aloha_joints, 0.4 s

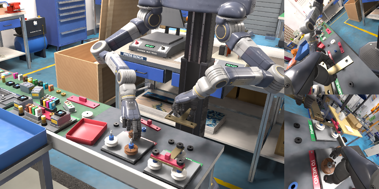R joints 30 58 -93 83 49 -47 14, 514 -3 58, 0 0 -100, 70 72 0, 63, tips 15 7 125, 24 86 126, 7 86 126, -10 40 66, -21 39 60. L joints 62 63 -83 95 95 -80 -61, 423 179 151, 0 0 -100, 0 100 0, 22, tips 15 -28 124, 24 -65 125, 6 -66 125, -10 -43 56, -22 -42 51. Torso joints 647. Base. Camera 1419 593 746, -77 -48 -43, -54 84 3
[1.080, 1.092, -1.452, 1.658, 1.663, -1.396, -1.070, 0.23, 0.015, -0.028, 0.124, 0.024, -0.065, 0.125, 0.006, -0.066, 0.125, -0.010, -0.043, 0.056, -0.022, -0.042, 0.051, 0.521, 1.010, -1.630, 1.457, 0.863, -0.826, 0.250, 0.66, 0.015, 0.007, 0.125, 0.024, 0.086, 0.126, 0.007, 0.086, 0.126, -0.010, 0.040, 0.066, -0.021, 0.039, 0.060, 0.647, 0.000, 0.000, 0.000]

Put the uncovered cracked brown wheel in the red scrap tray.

[1.080, 1.093, -1.451, 1.659, 1.664, -1.396, -1.069, 0.07, 0.017, -0.052, 0.117, 0.022, -0.054, 0.122, 0.005, -0.054, 0.121, -0.011, -0.042, 0.056, -0.022, -0.042, 0.051, 0.522, 1.001, -1.641, 1.446, 0.855, -0.808, 0.249, 0.61, 0.015, 0.011, 0.125, 0.024, 0.082, 0.126, 0.007, 0.081, 0.126, -0.010, 0.040, 0.066, -0.021, 0.039, 0.060, 0.647, 0.000, 0.000, 0.000]
